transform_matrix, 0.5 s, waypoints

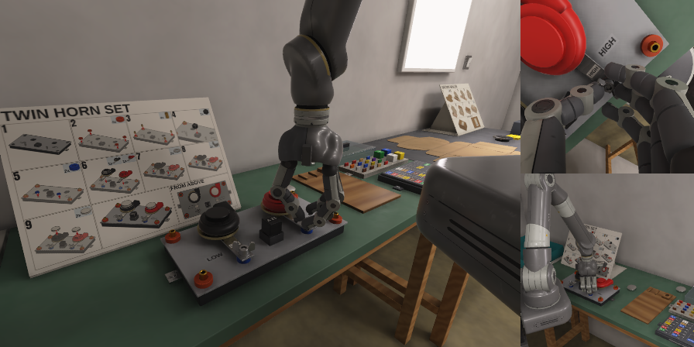R 338 240 69, 0 -2 -100, -36 -93 2, 13, tips 0 -16 173, 30 5 173, 0 20 178, -30 4 172. Camera -110 383 327, 93 -10 -36, -11 -99 0
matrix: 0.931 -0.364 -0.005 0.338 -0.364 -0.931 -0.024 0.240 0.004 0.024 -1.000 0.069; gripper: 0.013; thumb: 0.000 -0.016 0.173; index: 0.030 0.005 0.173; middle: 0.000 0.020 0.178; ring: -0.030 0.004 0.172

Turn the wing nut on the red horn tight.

matrix: 0.953 -0.305 -0.003 0.337 -0.305 -0.952 -0.024 0.237 0.004 0.024 -1.000 0.069; gripper: 0.020; thumb: 0.000 -0.020 0.172; index: 0.030 0.009 0.172; middle: 0.000 0.023 0.177; ring: -0.030 0.007 0.172
